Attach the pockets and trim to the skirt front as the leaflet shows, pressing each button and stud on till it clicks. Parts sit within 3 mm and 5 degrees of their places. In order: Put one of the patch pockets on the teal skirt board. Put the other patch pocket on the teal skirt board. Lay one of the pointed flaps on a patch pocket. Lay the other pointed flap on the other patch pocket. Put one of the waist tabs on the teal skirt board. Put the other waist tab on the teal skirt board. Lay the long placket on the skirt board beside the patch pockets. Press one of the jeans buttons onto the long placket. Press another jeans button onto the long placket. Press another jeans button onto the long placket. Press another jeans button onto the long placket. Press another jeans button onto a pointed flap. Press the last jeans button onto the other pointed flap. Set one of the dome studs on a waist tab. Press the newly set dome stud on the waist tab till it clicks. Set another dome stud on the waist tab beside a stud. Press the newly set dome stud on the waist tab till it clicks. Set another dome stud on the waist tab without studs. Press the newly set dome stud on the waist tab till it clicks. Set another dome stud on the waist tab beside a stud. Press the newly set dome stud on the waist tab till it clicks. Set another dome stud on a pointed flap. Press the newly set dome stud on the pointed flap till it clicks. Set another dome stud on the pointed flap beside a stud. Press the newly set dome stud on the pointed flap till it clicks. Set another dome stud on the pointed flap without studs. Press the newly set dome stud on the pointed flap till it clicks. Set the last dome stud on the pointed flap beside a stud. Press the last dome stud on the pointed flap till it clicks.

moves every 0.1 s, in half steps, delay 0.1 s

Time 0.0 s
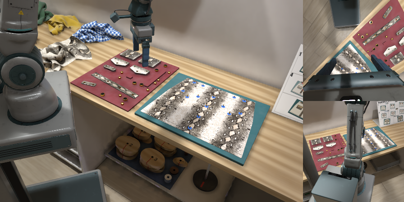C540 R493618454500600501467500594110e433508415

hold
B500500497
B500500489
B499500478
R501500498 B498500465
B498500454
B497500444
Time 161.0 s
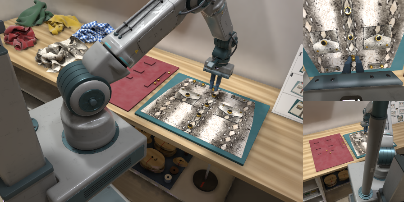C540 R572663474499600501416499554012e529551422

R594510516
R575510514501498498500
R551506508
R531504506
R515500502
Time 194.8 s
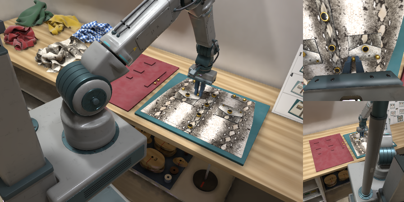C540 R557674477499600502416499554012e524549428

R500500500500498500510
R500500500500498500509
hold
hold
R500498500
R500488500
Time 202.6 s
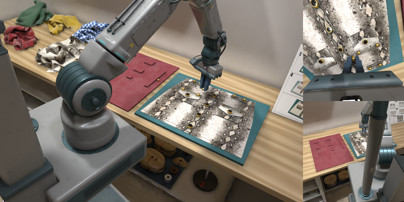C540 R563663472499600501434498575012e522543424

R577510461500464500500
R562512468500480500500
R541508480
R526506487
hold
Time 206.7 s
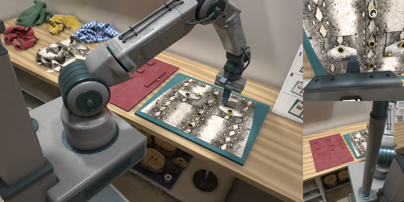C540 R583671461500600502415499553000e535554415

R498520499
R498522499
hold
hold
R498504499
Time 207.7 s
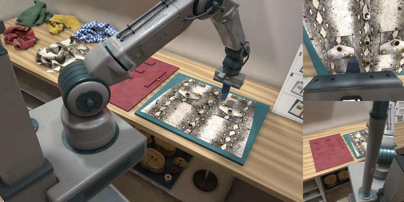C540 R580665463500600502417499556000e533550415

R405478564500566500500
R401486566498572499500
R402494564499574502500
R402500564500574500500
R406502562500574500500
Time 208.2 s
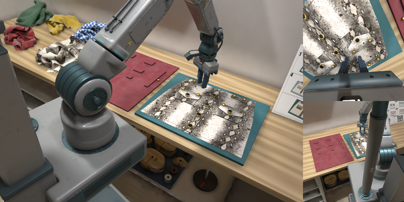C540 R556661479499600501462498593027e517542428

R405504564500574500500
R404508565500574500500
R404510565500574500500
R402514564500570500500e431510549
R406516562500564500500
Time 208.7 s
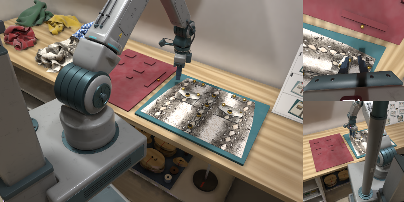C540 R532663494499600501526499597027e499541443

R419518555500548500500
R433516545502530501500
R456516530502514501500
R473510519
R488504509
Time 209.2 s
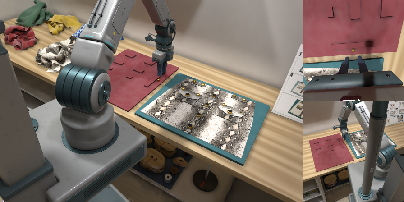C540 R515667506499600501554500584027e486544452

R495502502
hold
R500500500
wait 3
R499516502
R496532503
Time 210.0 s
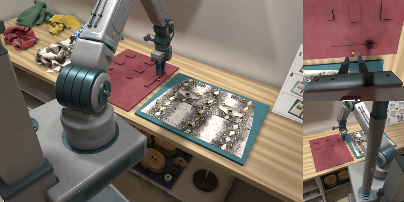C540 R513667506499600501553499585027e485545452

R497542501
R500538500
R501530498
R502522501
hold
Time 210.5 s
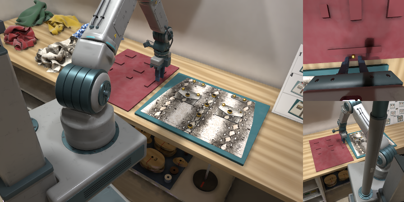C540 R513676507499600501553500584027e486550456

R500504500
hold
R500500500500500500473
hold
hold
hold
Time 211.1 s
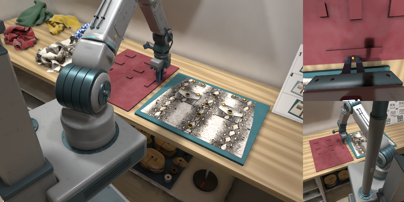C540 R513677507499600501553500584012e486552456

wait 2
R504476497
R512454491500496500500
R537438475500482500500
R566444457498466499500
R586456445498454499500
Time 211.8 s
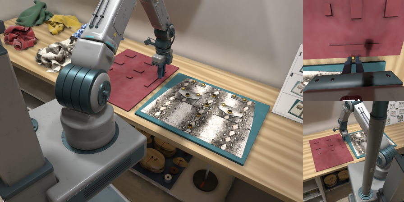C540 R515671506499600502552499586012e487546453

R593470440499448502500
R595482436499444502500
R598488436500442500500
R598494436500440500500
R598498436500440500500
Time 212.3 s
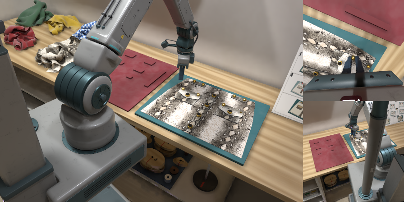C540 R539662490499600501506499600012e503541440

R598500436500440500500
R598500436500440500500
R598502436500440500500
R600506437500440500500
R600506437500442500500
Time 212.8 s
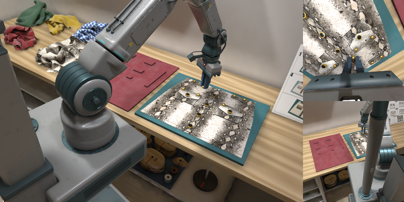C540 R564662474499600501456499590012e521544426

R597506437501444498500
R594510438501448498500
R591512441501454498500
R579510448500468500500
R565508458500482500500
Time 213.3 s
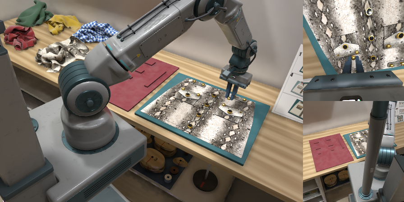C540 R589664459500600502420499560012e535552413

R542506473
R527506485
R513504493
hold
hold
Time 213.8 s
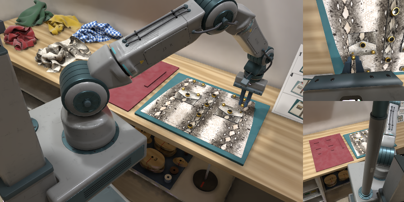C540 R599666452500600502415499553012e540558409

R498500499
hold
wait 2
R500514500
R501528498e511518497
R499536497
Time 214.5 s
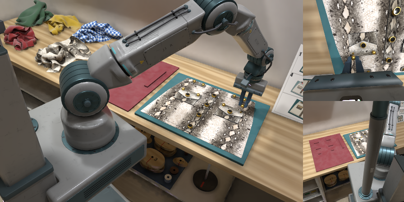C540 R599667452500600502416499554012e540558409

R501528498
R500520500
R500516500
R498512499
hold
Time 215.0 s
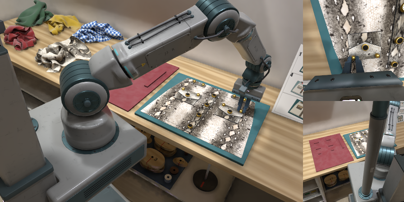C540 R599673452500600502416499554012e543562409

hold
R500502500500500500510
hold
hold
hold
R499492497
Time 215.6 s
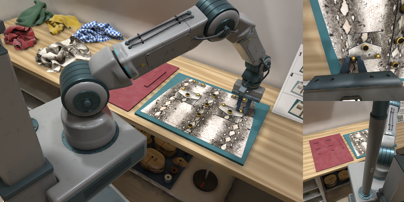C540 R599674452500600502416499554022e543562409

R497482494
R495478493
R497486496
hold
hold
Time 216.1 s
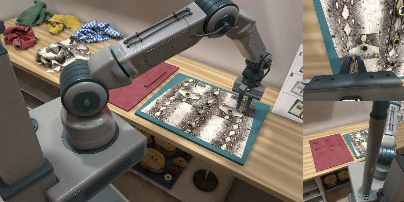C540 R599671451500600502416499554022e542560408

hold
R500500500500500500478
hold
hold
hold
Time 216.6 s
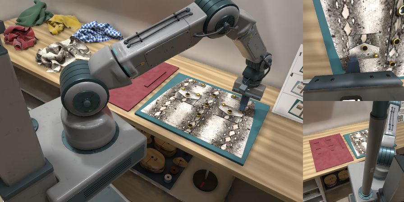C540 R599671451500600502416499554000e542560408

R500504500
R500512500
R498520499
R498520499
R498524499
hold
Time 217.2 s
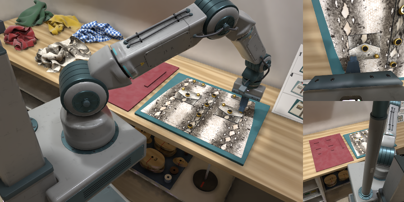C540 R599672451501600502416499554000e542560408

hold
R500504500
R498484499
R497460501
R494436503500500500540
R485414510500500500540
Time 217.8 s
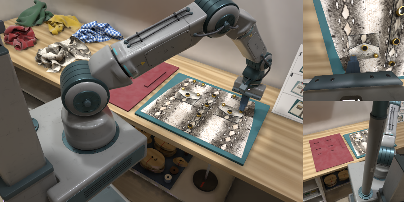C540 R599669451500600502416499554000e541558408

R474400518500500500540
R459394528500500500540
R446404534499500502540
R445424536499500502538
R453444531
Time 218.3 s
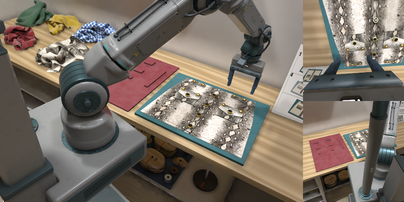C540 R591646456500600502415499553083e531543407

R465464522
R478478515
hold
R496496503
R500500500
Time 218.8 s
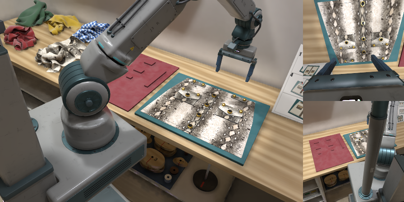C540 R583637461500600501415499553110e525536409

hold
hold
hold
hold
hold
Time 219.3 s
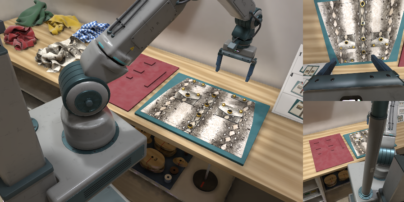C540 R583637461500600501415499553110e525536409

hold
hold
hold
hold
hold
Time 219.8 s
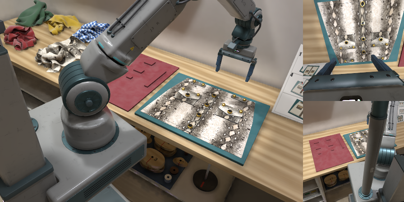C540 R583637461500600501415499553110e525536409

done
